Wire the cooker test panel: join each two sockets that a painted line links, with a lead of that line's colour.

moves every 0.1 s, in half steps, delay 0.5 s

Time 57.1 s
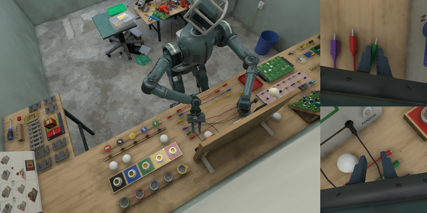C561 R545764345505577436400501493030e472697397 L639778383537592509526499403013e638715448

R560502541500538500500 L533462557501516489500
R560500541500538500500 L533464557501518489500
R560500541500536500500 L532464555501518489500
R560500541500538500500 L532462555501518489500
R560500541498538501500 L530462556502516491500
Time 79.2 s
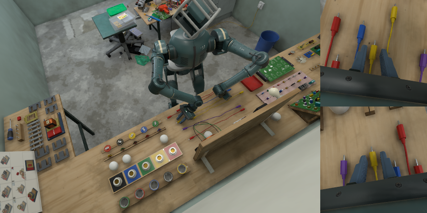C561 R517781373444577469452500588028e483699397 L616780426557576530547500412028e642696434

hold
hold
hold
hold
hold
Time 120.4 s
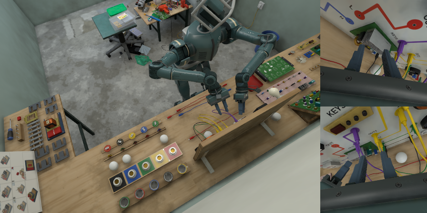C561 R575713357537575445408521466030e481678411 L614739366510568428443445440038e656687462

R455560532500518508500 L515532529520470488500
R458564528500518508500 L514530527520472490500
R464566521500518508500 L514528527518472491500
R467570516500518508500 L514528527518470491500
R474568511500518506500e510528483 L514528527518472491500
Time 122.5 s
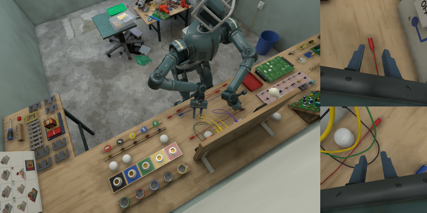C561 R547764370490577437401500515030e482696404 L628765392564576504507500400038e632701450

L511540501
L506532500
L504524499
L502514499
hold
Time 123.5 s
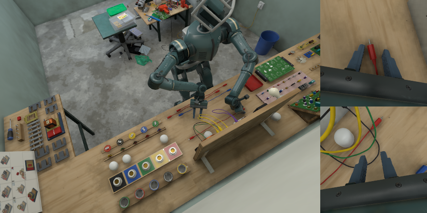C561 R547764370490577437401500515030e482696404 L638781393564577505507500400038e636709450

hold
hold
hold
R508500506500502500500 L507480509501502502500
R518498512501506502500 L513460517501506502500
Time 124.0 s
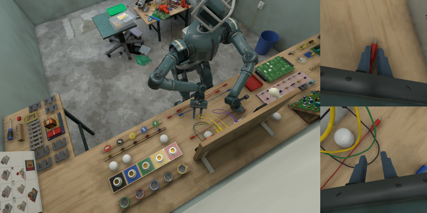C561 R547764370490577437401500515030e482696404 L638781392564577504507500400014e636710450

R540494522501514502500 L530452533497510505500
R559492531501522502500 L543456550496516507500
R574496533502528501500 L554456559496518507500
R582498531502530501500e628494476 L555454563493518506500
R586502524502530501500e629500486 L555452563493516504500
R588504519502532499500 L557450563492516502500
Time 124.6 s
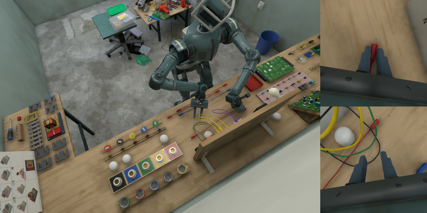C561 R550763372488577437402499518030e489694401 L639775395563577502504500400013e644702453

R592506516500534500500 L557448561492514500500e565452583
R594506515498532501500 L555448561493512498500e556454586
R594506517498532501500e623504530 L555446563496510495500
R592504517496532501500e618500541 L555448563502508493500
R591498520496532499500e614502551 L555450568506504492500
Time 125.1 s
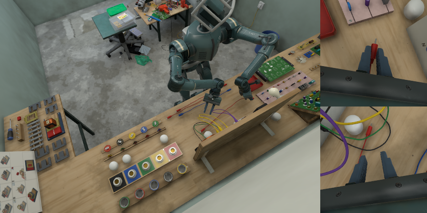C561 R569763380472577443409497541030e515693396 L652764410559580488489494401013e665689467

R585498522496532499500e603516554 L552454566510500493500
R572496519498526499500e581520550 L542462559513496494500
R554500516498520499500 L530470548513496494500
R529498508497512497500 L516484529
R509500504499504498500 L507494510504498499500
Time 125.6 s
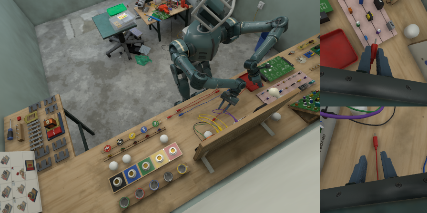C561 R594764385455577454426498567030e548696402 L667750427559578478477489403013e680678491

hold
L499500498
hold
hold
R482510503500486500497
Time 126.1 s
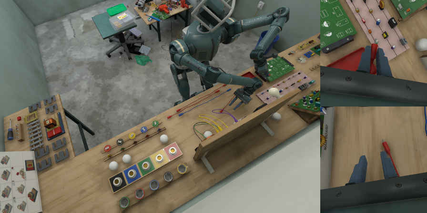C561 R611764391447576463443500582030e568701414 L677741441562577485478499402013e684675506

R463520508500474500500
R454526513499468498500
R456528514499470498500
R465536510502480499500
R474544503502490499500
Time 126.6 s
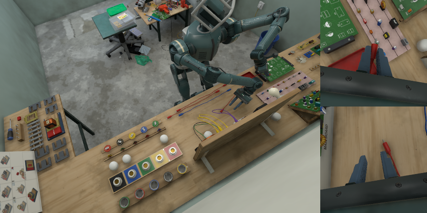C561 R611764391448577463442500581030e568701414 L677741441563577486479500402013e684675506

R484544501
R487538499
R493530498
R497524497
R499514498
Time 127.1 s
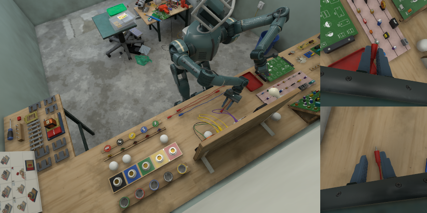C561 R600772393458577451424501565027e556698406 L677741441563577486479500402013e684675506

hold
hold
R500502500501500502473
hold
R500502500
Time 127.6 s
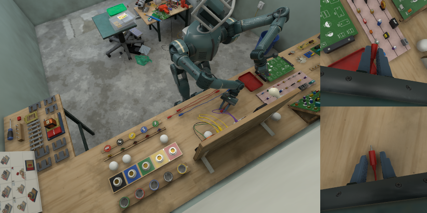C561 R598781392459577451424501565027e556703405 L677741441563577486479500402013e684675506

hold
hold
hold
hold
hold
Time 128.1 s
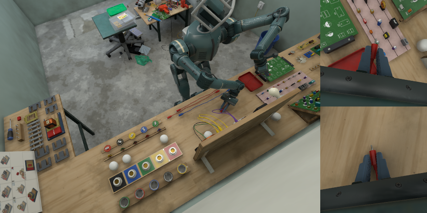C561 R598781392458577451424500565013e556703405 L677741441563577486479500402013e684675506

R499476498500496500500 L496500493498504501500
R500450494500492500500 L492500486495508504500
R504436486500482500500 L480500472490514507500
R507436481500472500500 L472502458486520510500
R508438477500466500500 L464504448482524511500
R507438475499466498500 L458504441480524512500
R509438473499466498500 L453504438479526514500
R508440471498464501500 L452504435479526514500e498506484
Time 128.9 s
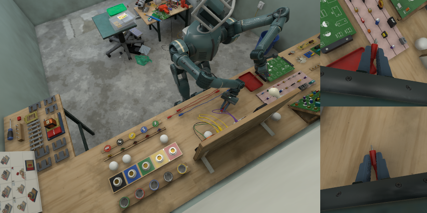C561 R598776392460576450422500562013e554699404 L676741440561577483476498403013e684675506

R508440471498464501500 L449504431479524514500e495508476
R506440469500466500500 L445502430481524514500
R504440470500466500500 L444500427479524514500
R503438468500466500500 L443500425479524514500
R503438468500464500500 L439498424480524516500
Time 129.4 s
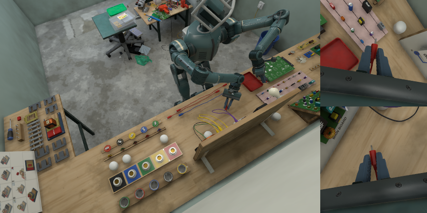C561 R600759386477577440407501537013e545687403 L666742425547578459458480412013e685678504

R503438466499464502500 L439496424480524516500e492522465
R501438466499464502500 L439496424480524516500e490522463
R499436467499464502500 L437496424480524518500e489526462
R499438467498466501500 L439496430482524518500e488526464
R499440467498466501500 L442496433482526518500
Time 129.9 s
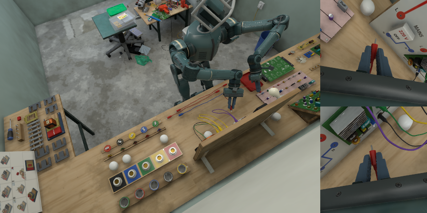C561 R602741376500576435400501501013e528677402 L650742404523572435443456431013e684683494

R500446469500468500500 L446498442485524515500
R501456475500474500500 L456500456489520512500
R502474485500484500500 L474500476493512506500
L491500492497504503500
hold
